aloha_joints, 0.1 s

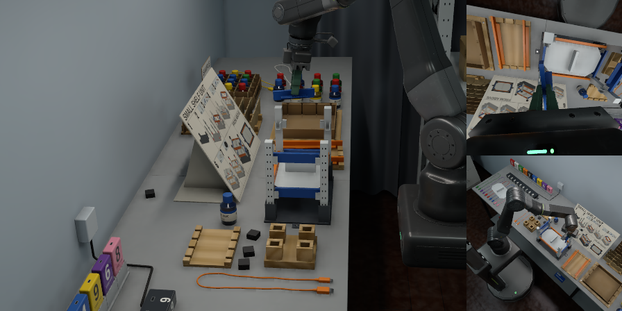R joints 39 34 77 7 64 125, 450 -365 285, 13 3 -99, -24 97 0, 7. Torso joints 526. Base. Camera 283 1454 936, 17 -89 -42, -98 -17 -5
[0.677, 0.590, 1.352, 0.123, 1.117, 2.175, 0.06, 0.526, 0.000, 0.000, 0.000]

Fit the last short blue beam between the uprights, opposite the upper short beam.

[0.730, 0.613, 1.367, 0.112, 1.065, 2.313, 0.00, 0.526, 0.000, 0.000, 0.000]
